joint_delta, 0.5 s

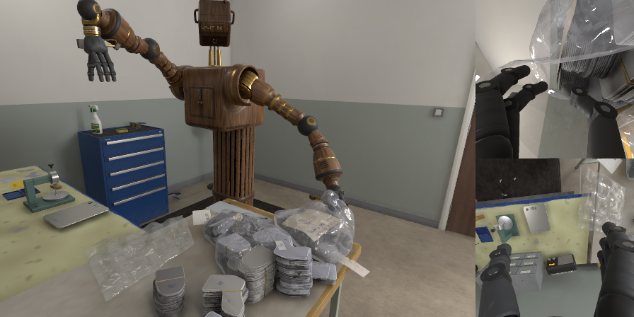R joints 113 -19 1 8 -114 -68, 683 3 562, -3 -1 -100, 3 100 -1, 126, tips 0 -75 145, 23 74 147, 0 74 147, -23 74 147. L joints -40 54 50 54 66 25, 274 807 103, 95 32 8, 8 3 -100, 21, tips 0 21 145, 23 -43 147, 0 -18 147, -23 -61 147. Torso joints 924. Camera 1193 1117 547, -74 -61 -26, -64 77 1

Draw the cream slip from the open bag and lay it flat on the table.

R494500511499494501500 L531506499487457499501t500500500i500499500m500500500r500500500
